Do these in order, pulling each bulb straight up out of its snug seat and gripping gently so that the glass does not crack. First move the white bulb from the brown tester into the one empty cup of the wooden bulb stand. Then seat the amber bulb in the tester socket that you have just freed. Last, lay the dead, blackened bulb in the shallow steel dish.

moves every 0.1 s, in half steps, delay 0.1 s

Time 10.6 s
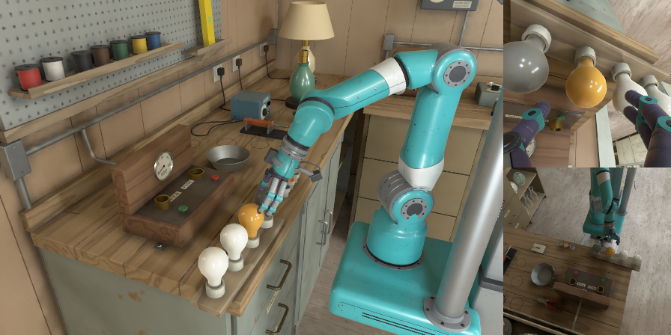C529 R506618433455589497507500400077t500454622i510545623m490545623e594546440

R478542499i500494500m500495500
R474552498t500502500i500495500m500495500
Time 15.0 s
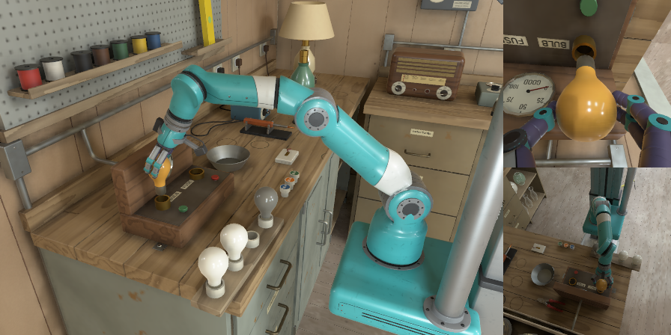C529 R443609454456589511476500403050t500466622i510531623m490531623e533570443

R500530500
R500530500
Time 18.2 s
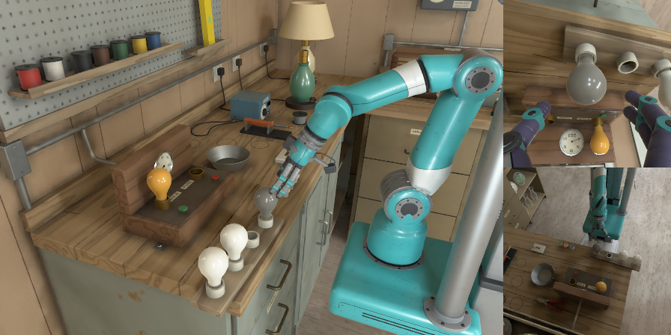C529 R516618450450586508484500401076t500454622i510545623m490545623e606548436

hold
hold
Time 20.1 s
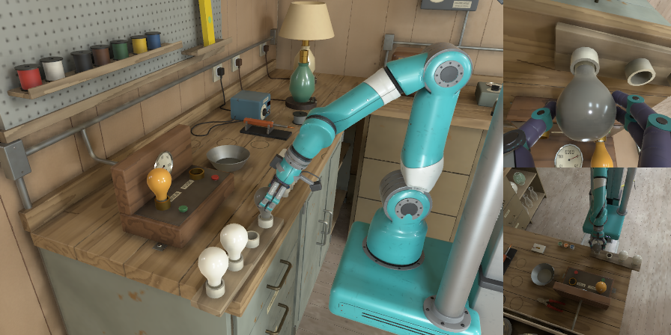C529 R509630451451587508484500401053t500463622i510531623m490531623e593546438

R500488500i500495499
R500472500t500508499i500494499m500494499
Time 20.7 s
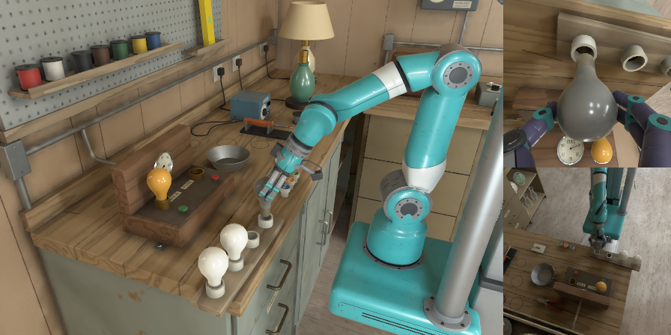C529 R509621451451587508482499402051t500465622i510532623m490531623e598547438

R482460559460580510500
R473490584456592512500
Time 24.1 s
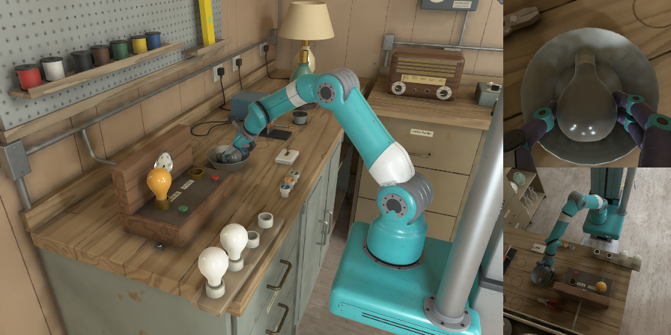C529 R483644537458582540568500573051t500465622i510531623m490531623e550567475

R502508497
R501504498
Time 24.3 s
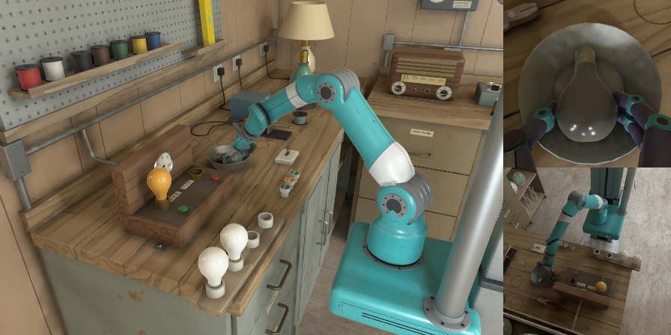C529 R484645537458582540568500573051t500465622i510531623m490531623e550567475

hold
hold
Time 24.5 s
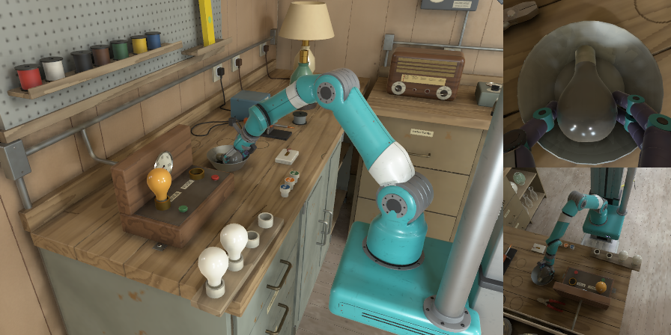C529 R484645536458582540568500573051t500465622i510531623m490531623e550567475

Rt500506500i500496500m500495500
R500498500t500502500i500499500m500498500
Rt500499500i500501500m500501500
R500496500t500498500i500502500m500502500
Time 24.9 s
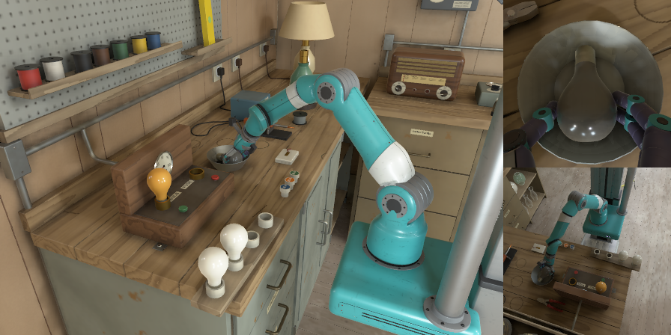C529 R484645536458582540568500573052t500465622i510531623m490531623e550567474

R500488500t500497500i500503500m500504500
R500474500t500496500i500505500m500505500
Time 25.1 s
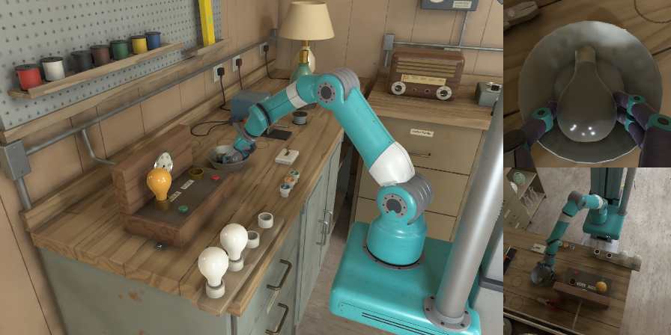C529 R484645536458582539568500573054t500464622i510532623m490532623e550567474

R501454498t500489500i500513500m500513500
R504436498i500512500m500512500
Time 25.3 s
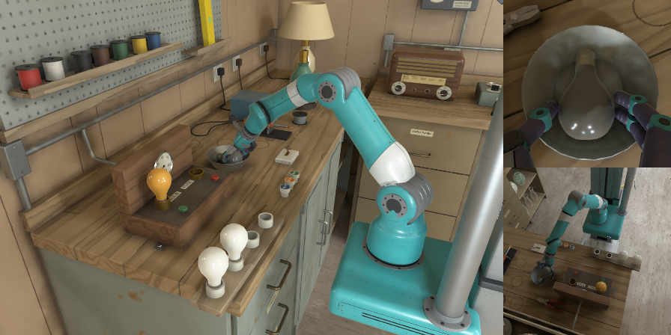C529 R484643536458582540568500573057t500462622i510534623m490534623e551566474

R513422490
R521418481
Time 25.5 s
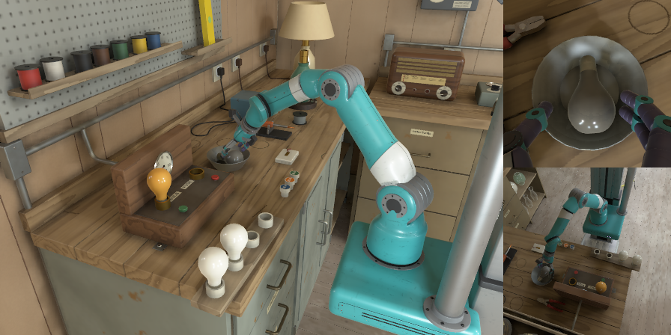C529 R484636536458582540568500573074t500455623i510543623m490543624e552564472

R527422473
R527428473
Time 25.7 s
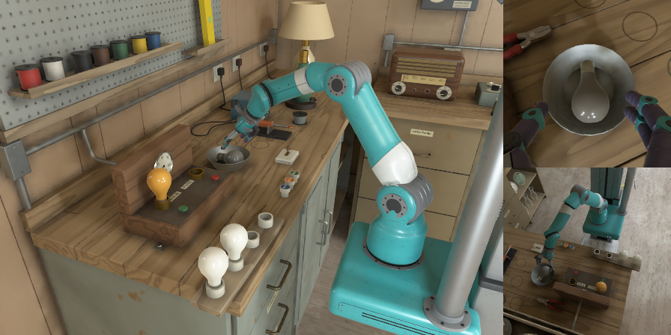C529 R485630535458582540568500573078t500453622i510545623m490546623e556560469

R523448479
R515468486
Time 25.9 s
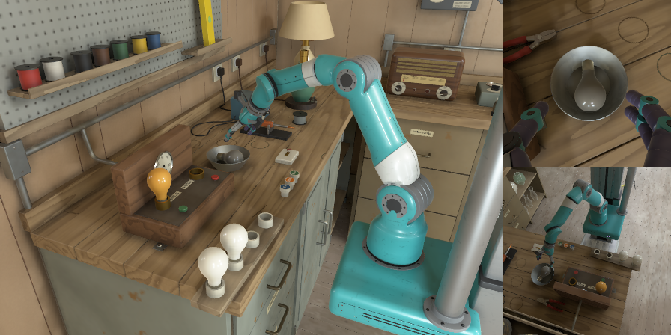C529 R489620531458582540568500573079t500452622i510546623m490546623e560557465

R506486495
hold
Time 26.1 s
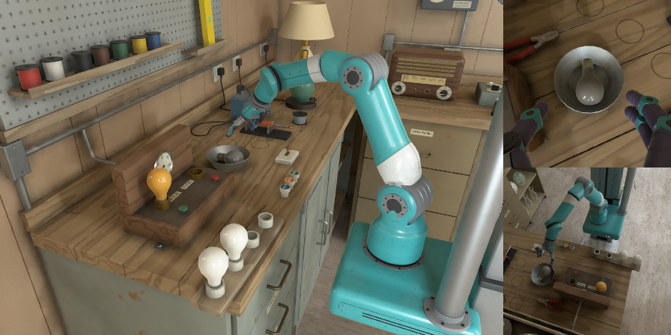C529 R491616530458582540568500573080t500452622i510546623m490546623e562555464

hold
R500500500
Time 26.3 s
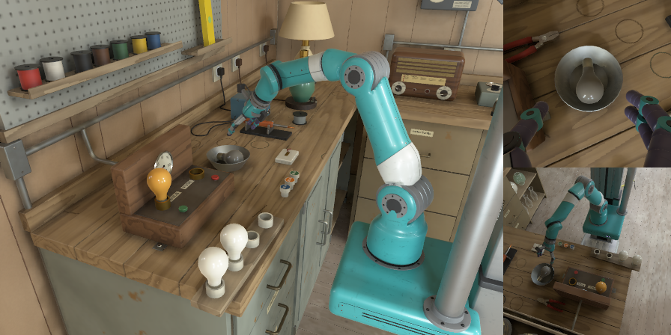C529 R491616530458582540568500573080t500452622i510546623m490546623e562555463

hold
hold
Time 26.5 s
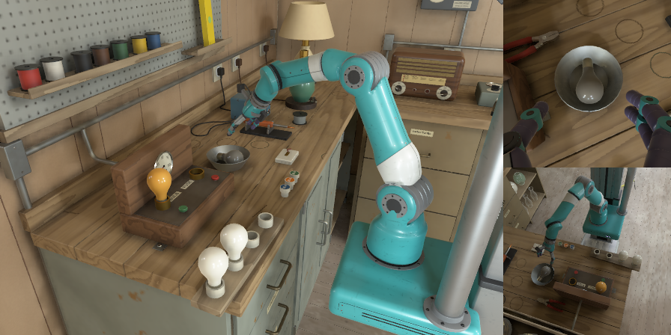C529 R491616530458582540568500573080t500452622i510546623m490546623e562555463

hold
hold
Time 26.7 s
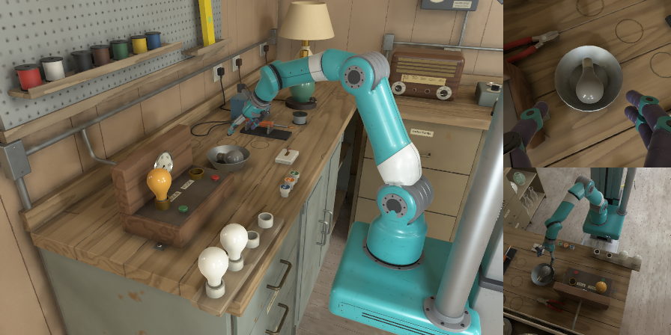C529 R491616529458582540568500573080t500452622i510546623m490546623e562555463

hold
hold
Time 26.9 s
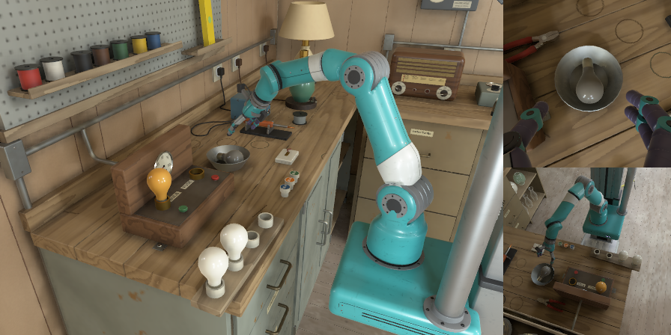C529 R491616529458582539568500573080t500452622i510546623m490546623e562555463

done
